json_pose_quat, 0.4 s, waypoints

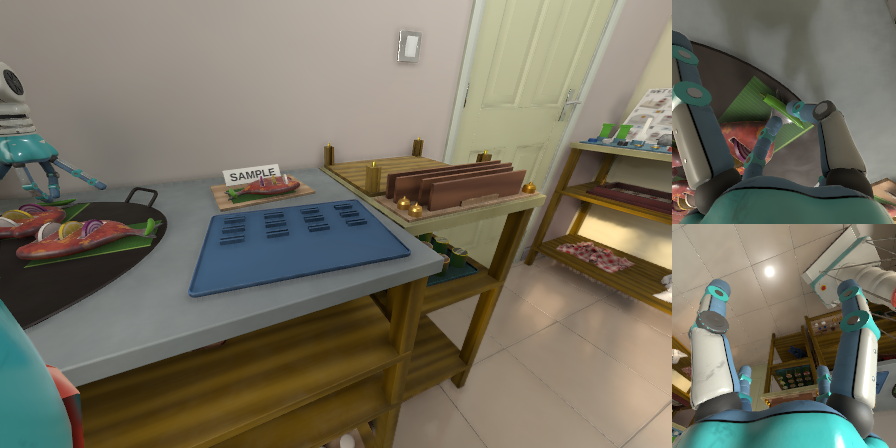R 301 -379 313, 0 0 -100, 0 100 0, 126, tips 0 -73 123, 72 0 123, 0 72 123, -72 0 123. L 137 861 33, 1 1 -100, 47 88 1, 12, tips 0 13 123, 95 0 109, 0 -12 123, -93 0 112. Base. Head 40 27. Camera 146 59 222, 68 57 -45, 64 -77 0
{"right": {"position": [0.301, -0.379, 0.313], "rotation": [0.001, 0.000, -1.000, 0.000], "gripper": 0.126, "thumb": [0.000, -0.073, 0.123], "index": [0.072, 0.000, 0.123], "middle": [0.000, 0.072, 0.123], "ring": [-0.072, 0.000, 0.123]}, "left": {"position": [0.137, 0.861, 0.033], "rotation": [0.004, 0.242, 0.970, 0.004], "gripper": 0.012, "thumb": [0.000, 0.013, 0.123], "index": [0.095, 0.000, 0.109], "middle": [0.000, -0.012, 0.123], "ring": [-0.093, 0.000, 0.112]}, "base": [0.000, 0.000, 0.000], "head": [0.698, 0.471]}

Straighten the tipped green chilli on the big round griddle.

{"left": {"position": [0.137, 0.860, 0.030], "rotation": [0.004, 0.242, 0.970, 0.005], "gripper": 0.013, "thumb": [0.000, 0.014, 0.123], "index": [0.096, 0.000, 0.108], "middle": [0.000, -0.013, 0.123], "ring": [-0.096, 0.000, 0.109]}}
